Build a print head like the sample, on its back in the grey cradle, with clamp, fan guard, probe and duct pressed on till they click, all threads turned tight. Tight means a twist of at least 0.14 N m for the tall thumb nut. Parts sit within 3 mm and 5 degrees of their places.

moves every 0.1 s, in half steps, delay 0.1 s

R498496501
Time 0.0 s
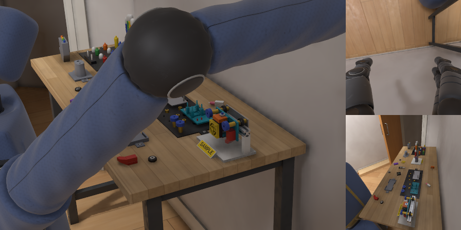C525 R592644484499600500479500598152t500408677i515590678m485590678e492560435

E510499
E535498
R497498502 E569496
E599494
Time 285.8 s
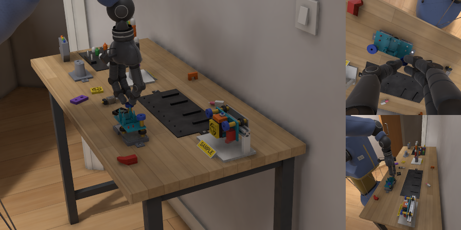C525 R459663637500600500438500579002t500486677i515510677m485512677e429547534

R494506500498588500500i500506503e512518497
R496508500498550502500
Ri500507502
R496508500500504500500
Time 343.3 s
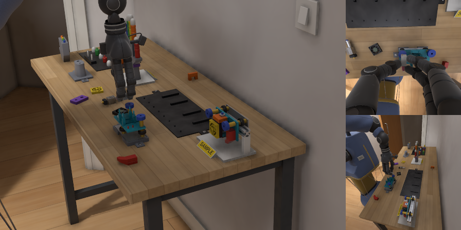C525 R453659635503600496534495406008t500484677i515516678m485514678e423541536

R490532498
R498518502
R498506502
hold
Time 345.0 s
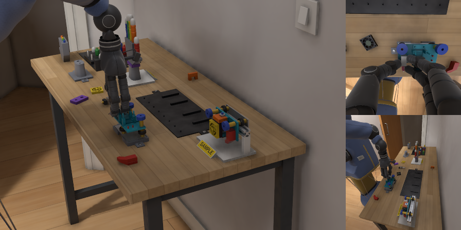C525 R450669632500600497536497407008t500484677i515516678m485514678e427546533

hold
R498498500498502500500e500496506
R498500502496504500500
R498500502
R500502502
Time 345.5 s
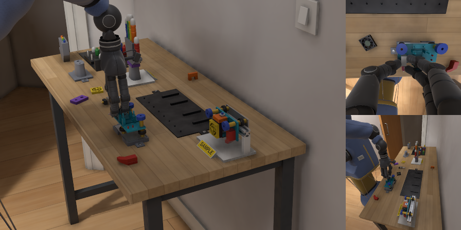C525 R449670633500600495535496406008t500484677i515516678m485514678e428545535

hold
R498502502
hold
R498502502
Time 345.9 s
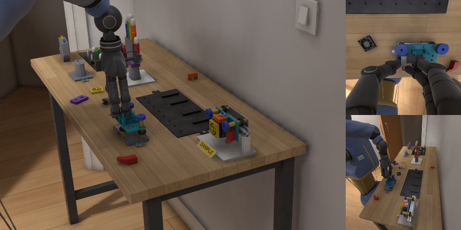C525 R450670633500600495535496406008t500484677i515516678m485514678e428546535

hold
hold
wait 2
Rt500502499i500497499m500498499
Rt500501500i500499500m500499500
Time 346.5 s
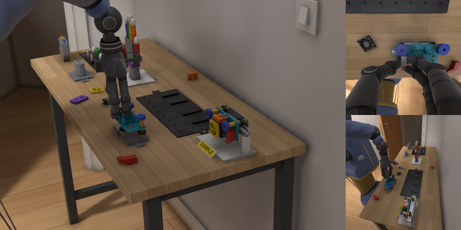C525 R450671633500600495535496406008t500484677i515516678m485514678e428546535

Rt500499500i500502500m500502500
Rt500497500i500503500m500503500
Rt500496500i500504500m500504500
Rt500496500i500504500m500505500
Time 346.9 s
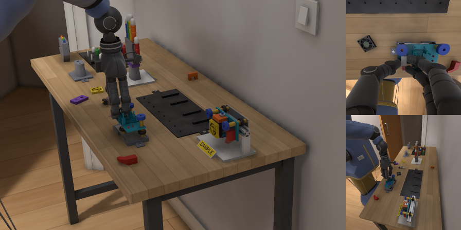C525 R450671633500600495535496406013t500482677i515519678m485517678e428546535

Rt500497500i500502500
hold
hold
Ri500499500
R496490500
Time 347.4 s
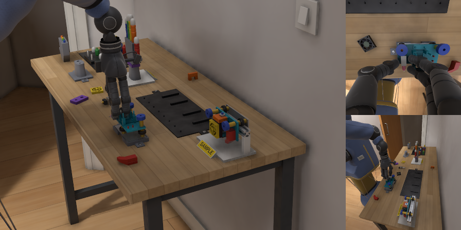C525 R450671633500600495535496406020t500478677i515521678m485521678e428546535

R496476500
R498460502
R498446502
R498450502e476480493
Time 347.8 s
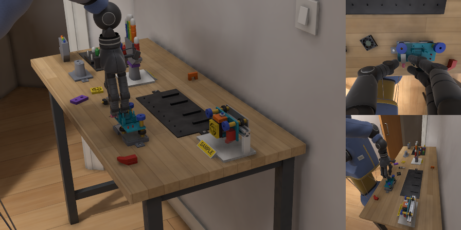C525 R450665632500600495535496406020t500478677i515520678m485521678e425543534

R498474502
hold
hold
hold
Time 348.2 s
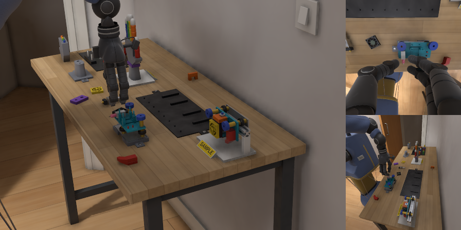C525 R450660632500600495535496406020t500478677i515520678m485521678e423541534

R493500520500510498500t500492500i500508500m500507500
R490502542500524498500t500484500i500516500m500516500
R487504559502540498500t500477500i500523500m500523500
R487506569502552498500t500477500i500523500m500523500e528506551
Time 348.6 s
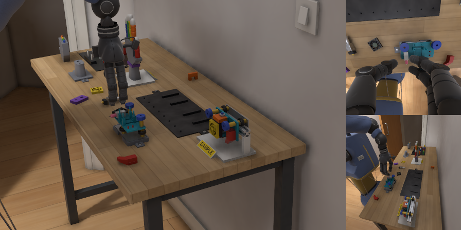C525 R449661636501600495526495404034t500471677i515527679m485528679e425541537

R485508573502560498500m500515499e529506557
R484508577504562498500e531510557
R482508577504564498500e531514557
R484508577504564498500e529516559
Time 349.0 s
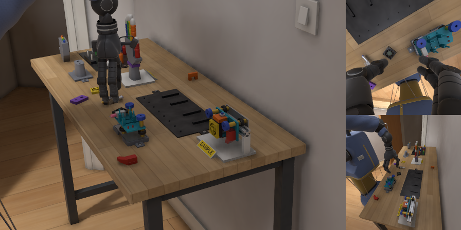C525 R446663652501600497484497401078t500448677i515549679m485549678e431542551

R484508577504562500500
R484506577504562500500
R484508577502564498500
R484510577502562498500e523520565
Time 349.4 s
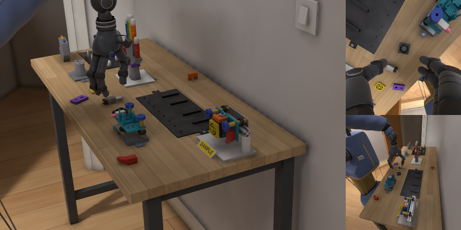C525 R443665669500600498440499420079t500448677i515550678m485550678e437545565

R485520567504552500500e521522557
R488530553504540500500e526528545
R493532530502522500500
R495528514
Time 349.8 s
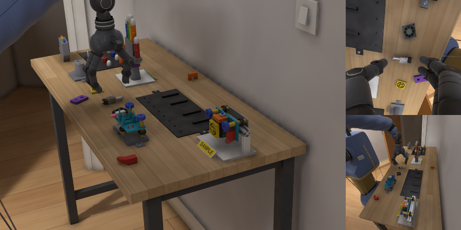C525 R440670684500600499413500450079t500448677i515550678m485550678e442549579

R498516504
R498506502
hold
hold
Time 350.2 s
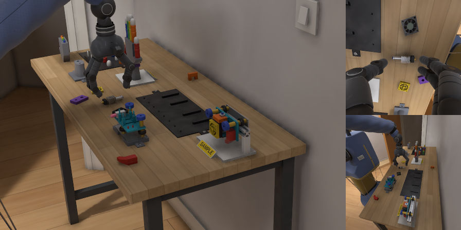C525 R440674685500600500412500452079t500448677i515550678m485550678e444552581

hold
R500518500
R500536498
R500538500
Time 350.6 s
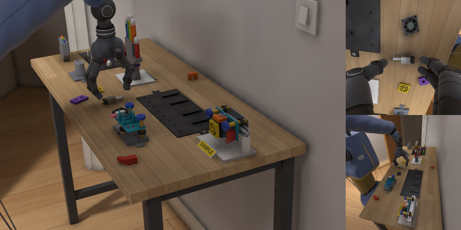C525 R440677685500600500412500452079t500448677i515550678m485550678e445553581

R500528502
R498516502
R498506500
hold
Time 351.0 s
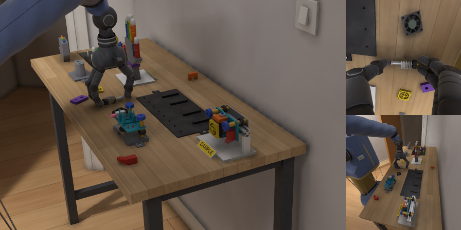C525 R441683685500600500412500452079t500448677i515550678m485550678e448557582

R498498502
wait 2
Rt500504499i500496499m500496500
Rt500505500i500495500m500495501
Rt500505500i500495500m500495500
Rt500505500i500495500m500495500
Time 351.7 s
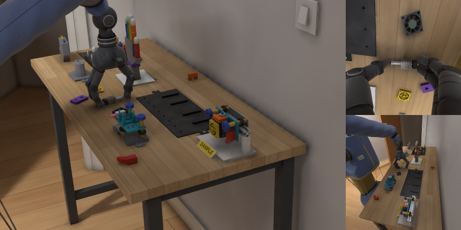C525 R441683685500600500412500452072t500452677i515546678m485547678e448558582

Rt500505500i500495500m500495500
Rt500505500i500495500m500495500
Rt500501500i500499500m500499500
Rt500503500i500498500m500498500
Rt500507499i500496499m500496499
Rt500509498i500494499m500494499
hold
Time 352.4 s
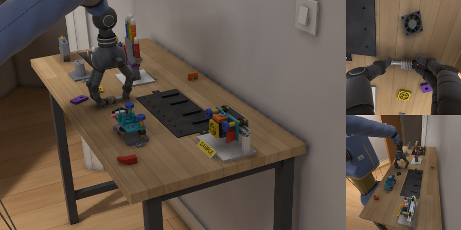C525 R441683685500600500412500452065t500455677i515543678m485543678e448558582

Rt500508499i500493499m500493499
hold
Rt500508499
hold
R498494502
R498482502
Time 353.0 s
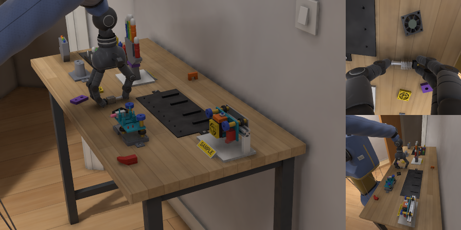C525 R441683685500600500412500452064t500456676i515542678m485543678e448557582

R498466500e486480493
R498448500e478470489
R498434500
R500420490
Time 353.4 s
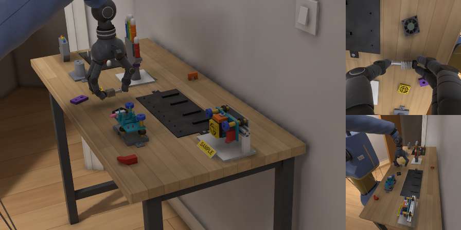C525 R441674685500600500412500452064t500456676i515542678m485543678e445553581

R505416472
R515432445500502500500e471470437
R522454423498504500500e476482419
R526476411498504500500e484498411
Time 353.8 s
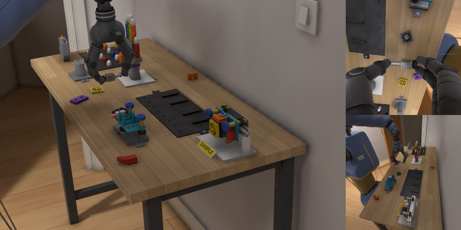C525 R444658673500600500411500453064t500456676i515542678m485543678e437545566

R528492407498504500500e488508409
R528498405498504500500e488512409
R526498405498504500500e484512411
R526496405498504500500e480514413
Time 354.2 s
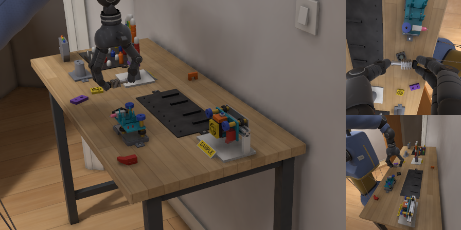C525 R450657655500600500410500456064t500456676i515542678m485543678e435546551

R526498407498504500500e480516415
R526498407498504500500e464500422
R526498413498504498500e453486434
R519510431e470498449
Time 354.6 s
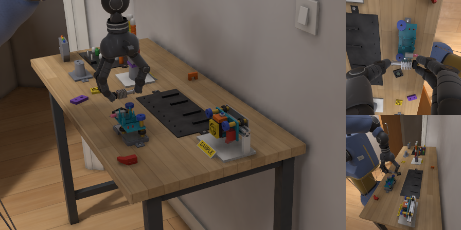C525 R456658634500600500409500458064t500456676i515542678m485543678e428548532

R512524451498502500500e494516462
R507530474e507520480
R502526494
R498514502
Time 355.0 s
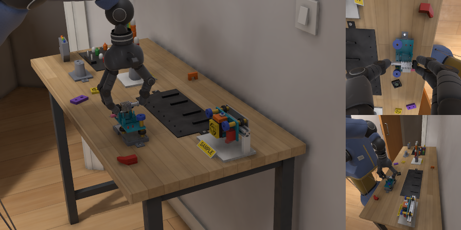C525 R459663625500600500409500460064t500456676i515542678m485543678e425550523

R496504502
hold
hold
hold
R500502500512500505500
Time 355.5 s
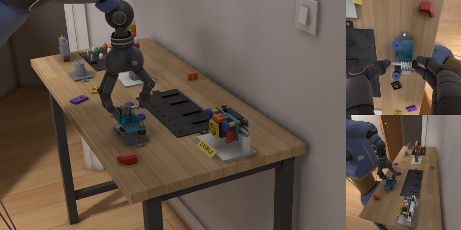C525 R459664625500600500409500460064t500456676i515542678m485543678e426550523

R500506498524498509500
R500508494522498509500
R500504496514500505500
R498500502508500502500
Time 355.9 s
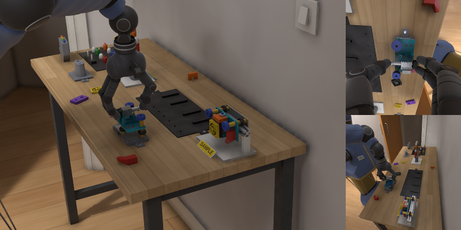C525 R459666624495599512409500459064t500456676i515542678m485543678e426560511

R498498500
hold
R500498498
R498500500
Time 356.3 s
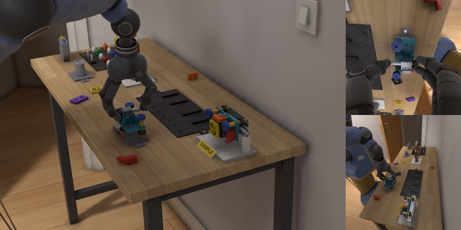C525 R459667624494599515409501459064t500456676i515542678m485543678e425561510

R498502502
R496504502496500494500
R496504504492500490500
R496502504494500492500
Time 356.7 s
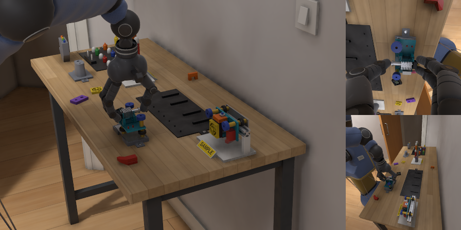C525 R459668624497599513409502459063t500456676i515542678m485543678e426560511

hold
hold
hold
hold
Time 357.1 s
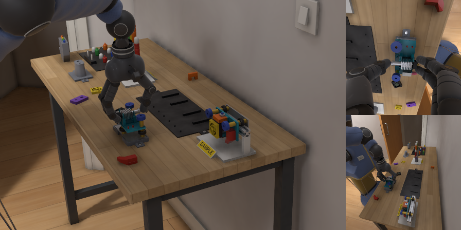C525 R459668624499599512409504459063t500456676i515542678m485543678e426559512

R496502502498500492500e496494502
R496506504497502486500
R494506504499502484500
R496504502501500486500
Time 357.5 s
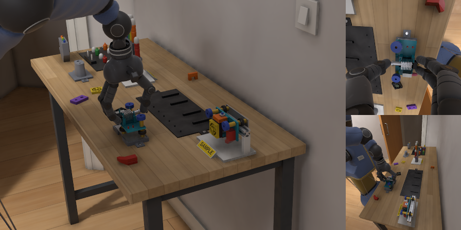C525 R459669624506599510409509459063t500456676i515542678m485543678e425558513

R496504500
R498502502500500496500
R496502502
R494498500500500500500
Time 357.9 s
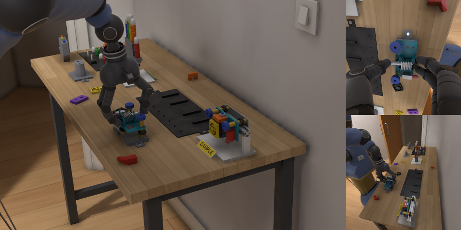C525 R459671624511599511410514459063t500456676i515542678m485543678e425558512

hold
R496498500
R498500502498500506500
R500500504496500510500
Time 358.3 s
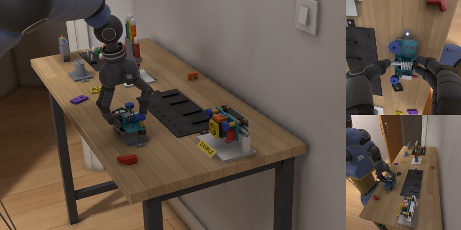C525 R459671624511599511410514459063t500456676i515542678m485543678e425558512

R502502504491500514500
R502502506487500513500
R500502506488500507500
R500502506490500504500
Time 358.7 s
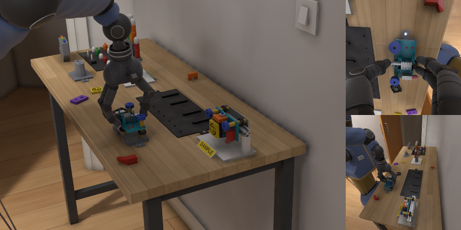C525 R459672625501600504409502459063t500456676i515542678m485543678e429556520

hold
hold
hold
hold
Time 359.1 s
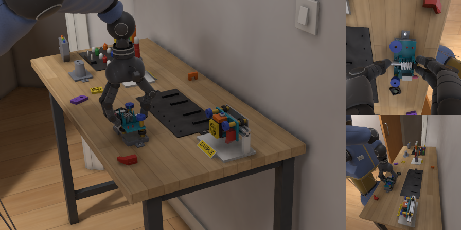C525 R459672625500600500409500459063t500456676i515541678m485543678e429555523

Rt500504500i500497500m500496500
Rt500499500i500499500m500499500
Rt500499500i500502500m500502500
Rt500498500i500503500m500503500
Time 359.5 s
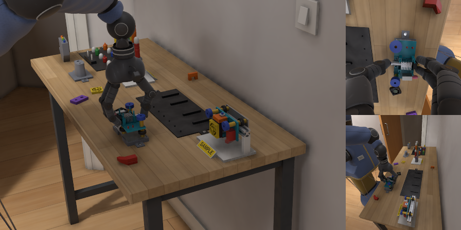C525 R459672625500600500409500459064t500455677i515542678m485543678e429555523

Rt500497500i500504500m500504500
Rt500495500i500505500m500504500
Rt500497500
hold
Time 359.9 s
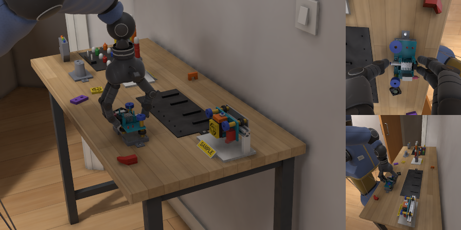C525 R459672625500600501409500459073t500451677i515547678m485547678e430555523

R498488502e494494500
R498476502
R496460502
R498446500
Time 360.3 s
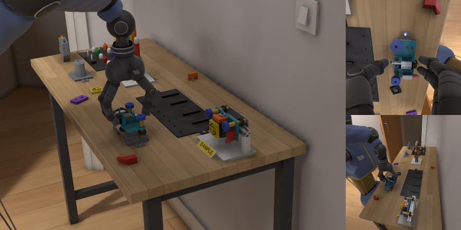C525 R459669625500600501409500459075t500450677i515548678m485548678e427552523

R498452500
R498476502
hold
hold
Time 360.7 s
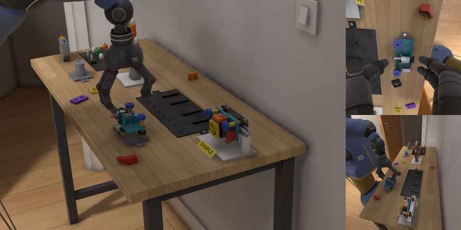C525 R459662625500600501409500459075t500450677i515548678m485548678e425550522

hold
Rt500507500i500505500m500496500
hold
Rt500506500
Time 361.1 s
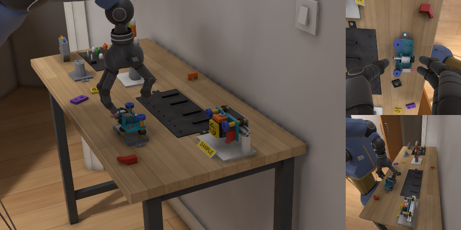C525 R459662625500600501409500459071t500455677i515551678m485546678e425550522

Rt500506500i500501500m500496500
Rt500505500
Rt500505500m500496500
Rt500505500m500497500
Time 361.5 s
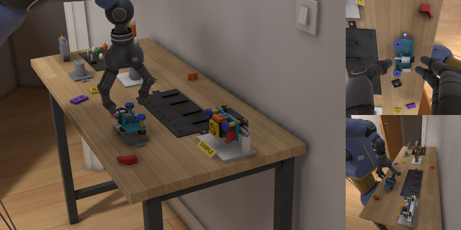C525 R459662625500600501409500459064t500461677i515552678m485543678e425550522

Rt500505500m500497501
Rt500505500m500497501
Rt500505500m500496500
Rt500505500m500495500
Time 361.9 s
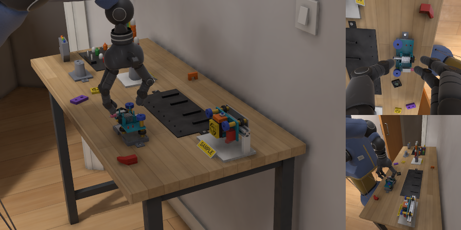C525 R459662625500600501409500459056t500467677i515552678m485539679e425550522

Rt500505500m500495500
R498494500t500505500m500490500
R498486490500506500500m500490500
R499478476498514502500m500492499e485496481
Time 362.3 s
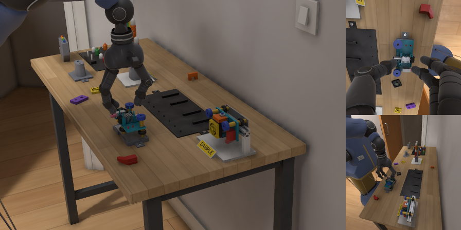C525 R459661624500600501408500460044t500473677i515552678m485529679e424550521

R502482458498532508500e485502473
R504490446495548512500
R507498438493556514500m500499500e491516468
R507500436491558516500e479494481
